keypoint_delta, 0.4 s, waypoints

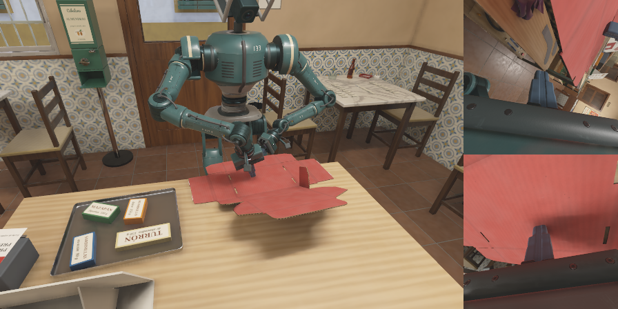R 87 597 805, 26 94 23, -93 31 -21, 0. L 119 648 972, -57 57 -60, -40 -82 -41, 0. Base. Camera 1474, 1 54 84, 100 -1 0

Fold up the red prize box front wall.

R499510501 L501502497502500498502500498 B500500500
